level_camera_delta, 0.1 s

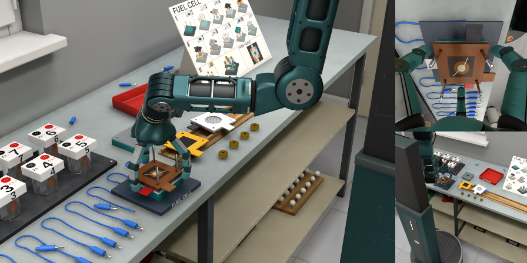R -97 692 1085, 0 100 0, 41 0 -91, 119, tips 0 -68 153, 59 34 153, -58 34 153. Base. Camera 744, 0 48 88, 100 0 0

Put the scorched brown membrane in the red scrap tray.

R500500500500500500487t500509500i492495500m508495500 B500500500
